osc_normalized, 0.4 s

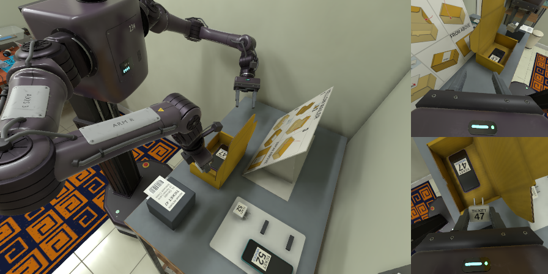R 445 -159 118, 18 24 -96, 79 -61 0, 45. L 539 183 149, 16 -81 -56, -98 -20 0, 60. Base. Camera 541 -556 682, -16 67 -72, 96 28 5

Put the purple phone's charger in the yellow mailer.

[0.049, 0.216, -0.092, -0.002, 0.002, 0.404, 0.45, 0.000, 0.000, 0.000, 0.000, 0.000, 0.000, -0.09, 0.000, 0.000, 0.000]
